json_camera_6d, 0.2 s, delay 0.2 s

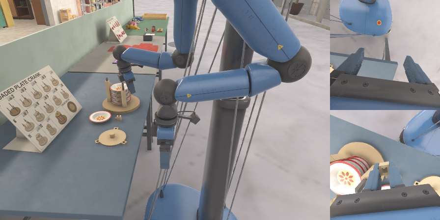R -185 -111 1239, 16 76 63, 47 50 -73, 22. L 2 144 733, -1 87 50, -6 50 -86, 94. Base. Camera 681, 1 -87 -50
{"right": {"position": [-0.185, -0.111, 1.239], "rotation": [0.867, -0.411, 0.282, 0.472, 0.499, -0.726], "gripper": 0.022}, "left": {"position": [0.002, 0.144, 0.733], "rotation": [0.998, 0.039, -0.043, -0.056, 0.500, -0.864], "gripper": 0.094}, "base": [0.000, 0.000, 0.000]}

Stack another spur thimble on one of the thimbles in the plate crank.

{"right": {"position": [-0.200, -0.224, 1.278], "rotation": [0.716, -0.526, 0.458, 0.685, 0.406, -0.605], "gripper": 0.016}, "left": {"position": [0.002, 0.143, 0.733], "rotation": [0.998, 0.039, -0.043, -0.056, 0.500, -0.864], "gripper": 0.094}, "base": [0.000, 0.000, 0.000]}
